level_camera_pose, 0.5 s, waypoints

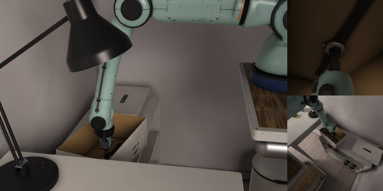R -149 690 1020, 0 100 0, -95 0 -33, 0. Camera 703, -1 40 92, 100 2 0
R463672505500600500405500467000

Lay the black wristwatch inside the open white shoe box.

R463673505500600500405500467040
